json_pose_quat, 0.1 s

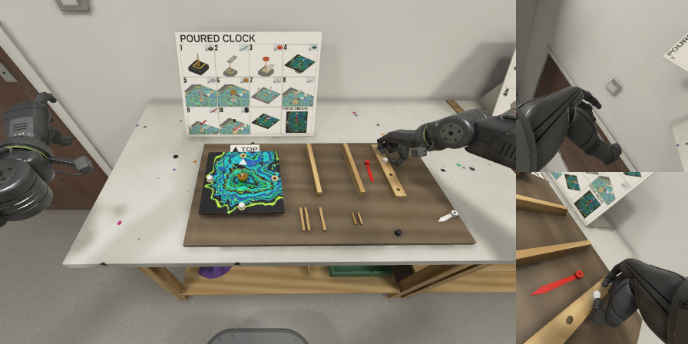R 568 -367 35, 0 -1 -100, 94 35 0, 13, tips 14 22 90, 14 58 92, 6 36 62, -8 34 55, -18 33 50. L 506 405 216, 77 28 -57, -54 -19 -82, 45, tips 13 0 102, 13 -79 103, 5 -37 62, -8 -34 55, -18 -33 51. Base. Head 0 50. Camera 130 0 498, 64 0 -77, 0 -100 0
{"right": {"position": [0.568, -0.367, 0.035], "rotation": [0.003, 0.569, 0.822, -0.003], "gripper": 0.013, "thumb": [0.014, 0.022, 0.090], "index": [0.014, 0.058, 0.092], "middle": [0.006, 0.036, 0.062], "ring": [-0.008, 0.034, 0.055], "little": [-0.018, 0.033, 0.050]}, "left": {"position": [0.506, 0.405, 0.216], "rotation": [0.378, -0.725, 0.510, -0.267], "gripper": 0.045, "thumb": [0.013, 0.000, 0.102], "index": [0.013, -0.079, 0.103], "middle": [0.005, -0.037, 0.062], "ring": [-0.008, -0.034, 0.055], "little": [-0.018, -0.033, 0.051]}, "base": [0.000, 0.000, 0.000], "head": [-0.001, 0.873]}

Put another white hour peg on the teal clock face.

{"right": {"position": [0.568, -0.366, 0.028], "rotation": [0.001, 0.569, 0.822, -0.001], "gripper": 0.012, "thumb": [0.014, 0.021, 0.090], "index": [0.015, 0.058, 0.091], "ring": [-0.008, 0.034, 0.056]}, "left": {"rotation": [0.377, -0.725, 0.510, -0.267], "thumb": [0.013, -0.001, 0.102], "middle": [0.005, -0.036, 0.063], "ring": [-0.008, -0.034, 0.056], "little": [-0.018, -0.033, 0.050]}, "head": [0.000, 0.872]}
